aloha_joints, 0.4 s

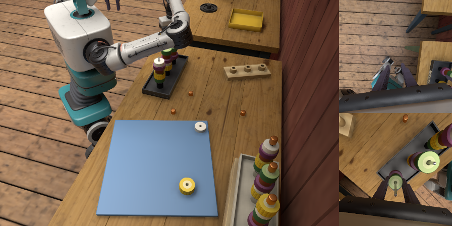R joints 113 31 -99 98 -70 90 -13, 449 -122 111, 0 0 -100, -98 20 0, 44. L joints 140 51 -94 121 -45 102 -54, 283 193 239, 1 0 -100, 79 -62 1, 40. Torso joints 380. Base. Camera -195 -1095 870, 37 57 -73, 84 -54 0
[2.440, 0.882, -1.642, 2.107, -0.790, 1.788, -0.942, 0.31, 1.974, 0.549, -1.736, 1.709, -1.226, 1.571, -0.234, 0.34, 0.380, 0.000, 0.000, 0.000]

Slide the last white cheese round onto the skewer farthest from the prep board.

[2.440, 0.881, -1.642, 2.106, -0.790, 1.788, -0.943, 0.31, 1.974, 0.549, -1.736, 1.710, -1.226, 1.571, -0.233, 0.47, 0.380, 0.000, 0.000, 0.000]
